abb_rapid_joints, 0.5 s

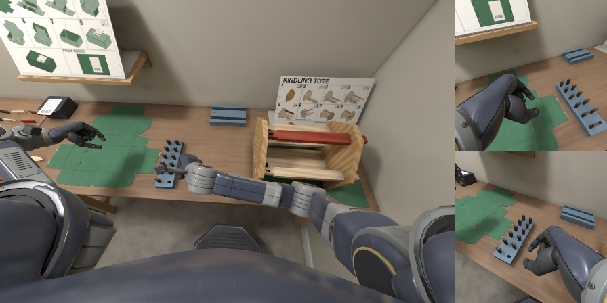R joints -6 30 -74 95 1 -71 91, 333 204 1015, -12 48 -87, 99 12 -7, 8, tips 15 30 124, 16 63 126, 6 43 74, -9 40 66, -21 39 59. L joints 76 45 -25 62 64 -97 -34, 415 516 1071, 0 -50 -87, -100 0 0, 9, tips 15 -30 125, 15 -63 126, 6 -44 75, -10 -40 66, -22 -39 60. Torso joints 760. Base. Head 4 60. Camera 99 7 1604, 50 3 -87, 6 -100 0
T_ROB_R: MoveAbsJ [-6.3,30.5,-74.5,94.5,0.6,-70.6,91.3], vmax, fine, tool0;
T_ROB_R: g_MoveTo 8.1;
T_ROB_R: Set_thumb [15.0,30.1,124.2];
T_ROB_R: Set_index [15.6,63.4,125.6];
T_ROB_R: Set_middle [5.9,43.0,73.5];
T_ROB_R: Set_ring [-9.5,39.9,65.6];
T_ROB_R: Set_little [-21.5,39.3,59.4];
T_ROB_L: MoveAbsJ [75.6,44.8,-25.0,62.4,64.4,-96.8,-34.0], vmax, fine, tool0;
T_ROB_L: g_MoveTo 8.5;
T_ROB_L: Set_thumb [15.0,-30.0,124.6];
T_ROB_L: Set_index [15.4,-63.3,125.7];
T_ROB_L: Set_middle [6.2,-43.6,74.8];
T_ROB_L: Set_ring [-9.8,-39.9,66.4];
T_ROB_L: Set_little [-21.5,-39.1,60.2];
Set_torso [760.2];
Set_base [0.0,0.0,0.0];
Set_head [3.5,60.1];

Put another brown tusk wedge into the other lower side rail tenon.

T_ROB_R: MoveAbsJ [-31.8,38.1,-67.9,69.0,-7.7,-63.8,113.8], vmax, fine, tool0;
T_ROB_R: Set_thumb [14.9,30.9,124.2];
T_ROB_R: Set_index [15.5,63.2,125.6];
T_ROB_R: Set_middle [5.8,43.1,73.7];
T_ROB_R: Set_ring [-9.5,39.9,65.5];
T_ROB_R: Set_little [-21.4,39.5,59.2];
T_ROB_L: MoveAbsJ [75.6,44.7,-25.0,62.7,64.5,-96.9,-33.8], vmax, fine, tool0;
T_ROB_L: Set_thumb [15.0,-30.1,124.6];
T_ROB_L: Set_index [15.2,-63.7,125.7];
T_ROB_L: Set_middle [6.1,-43.5,75.2];
T_ROB_L: Set_ring [-9.8,-39.9,66.5];
T_ROB_L: Set_little [-21.3,-39.2,60.2];
Set_base [-0.1,0.1,0.0];
Set_head [3.3,60.0];
